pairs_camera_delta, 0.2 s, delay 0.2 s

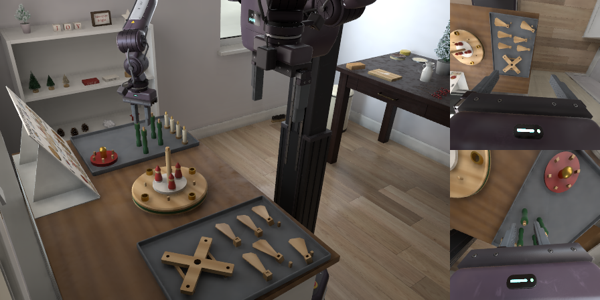R -297 -105 1388, -1 87 50, -94 -18 29, 36. L 99 -88 743, -2 87 50, 56 42 -71, 110. Base. Camera 747, 2 -87 -50

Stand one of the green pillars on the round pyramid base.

R: position x=+1 y=+8 z=+5 | L: position x=+0 y=+0 z=+0 rotation rx=+0.0 ry=+0.0 rz=+0.1 | base forward=+0 left=+0 turn_left=+0.0
